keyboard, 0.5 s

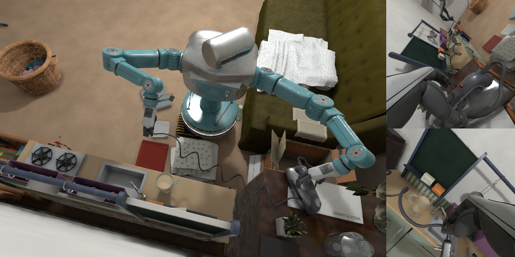R -147 949 462, -5 98 -20, -21 -20 -96, 2, tips 17 36 126, 22 52 126, 4 53 124. L 536 923 230, 3 96 -27, 99 0 11, 80, tips 15 1 125, 21 -94 125, 4 -94 125. Camera 1798, 5 89 46, 100 -5 0

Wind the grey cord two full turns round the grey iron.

R> x2 L> f1 s1 x24 thumb 5 -19 1 index 0 14 1 middle 0 12 0
